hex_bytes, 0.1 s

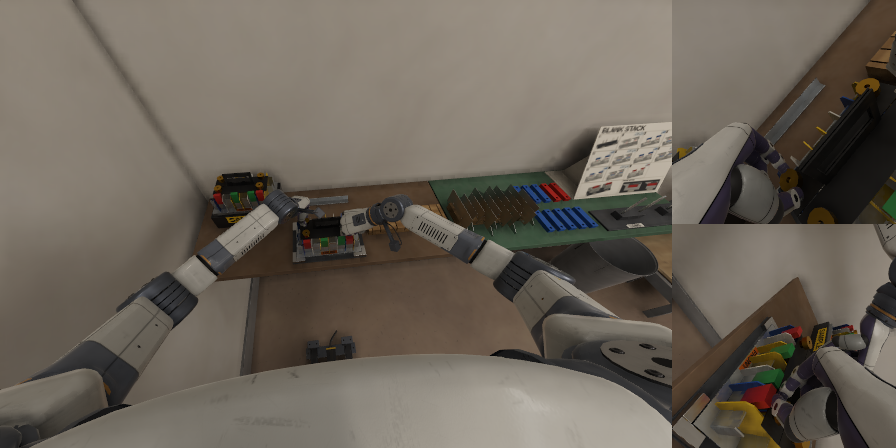R 45 646 448, -11 91 40, -98 -3 -20, 0, tips 23 48 119, 18 54 123, 6 45 63, -10 43 56, -22 42 51. L -113 642 497, 1 100 3, -19 3 -98, 8, tips 19 -31 124, 15 -64 125, 7 -45 63, -10 -43 55, -22 -42 50. Base. Head -7 53. Camera 745, 0 80 60, 100 0 0

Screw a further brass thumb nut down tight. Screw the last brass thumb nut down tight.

800800800800800800E247F975881A7EC8AD8278007F38398007FC8298067F882E8008008008008048D8FFF7EF80B7FF800800800800800800800800800800800800800800800800800
